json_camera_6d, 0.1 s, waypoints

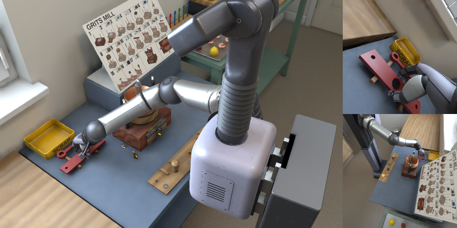R -336 151 1313, 0 72 69, -81 -40 42, 35, tips 13 16 104, 20 64 106, 5 64 105, -8 34 54. Base. Camera 1795, -1 -73 -69
{"arm": {"position": [-0.336, 0.151, 1.313], "rotation": [-0.585, 0.560, -0.586, -0.811, -0.405, 0.423], "gripper": 0.035, "thumb": [0.013, 0.016, 0.104], "index": [0.020, 0.064, 0.106], "middle": [0.005, 0.064, 0.105], "ring": [-0.008, 0.034, 0.054]}, "base": [0.000, 0.000, 0.000]}

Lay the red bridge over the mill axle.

{"arm": {"position": [-0.336, 0.151, 1.313], "rotation": [-0.582, 0.564, -0.586, -0.813, -0.402, 0.421], "gripper": 0.019, "thumb": [0.015, 0.043, 0.097], "index": [0.019, 0.051, 0.103], "middle": [0.005, 0.050, 0.101], "ring": [-0.008, 0.034, 0.052]}, "base": [0.000, 0.000, 0.000]}
